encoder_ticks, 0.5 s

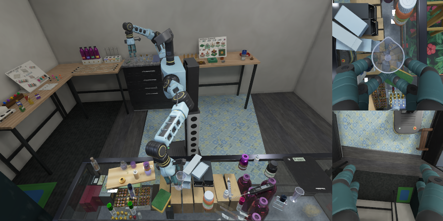R joints 169 57 -131 97 -49 115 125, 352 -316 1337, 0 0 -100, 0 100 0, 112, tips 19 -66 131, 19 66 131, -19 66 131, -19 -66 131. L joints 39 107 -64 52 -81 89 27, 134 776 1050, -31 5 -95, 19 98 -1, 32, tips 19 25 130, 19 -24 131, -19 -6 130, -19 5 130. Torso joints 761. Base. Camera 161 1226 1786, -3 -81 -59, -99 9 -8
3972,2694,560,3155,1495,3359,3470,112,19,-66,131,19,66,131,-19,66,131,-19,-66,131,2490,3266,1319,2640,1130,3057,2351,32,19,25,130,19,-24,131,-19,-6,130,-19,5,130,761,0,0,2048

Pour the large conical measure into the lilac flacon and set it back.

3973,2695,560,3156,1494,3359,3469,112,19,-66,131,19,66,131,-19,66,131,-19,-66,131,2447,3167,1186,2526,1160,2940,2311,17,19,12,127,19,-4,124,-19,11,121,-19,-12,121,761,0,0,2048
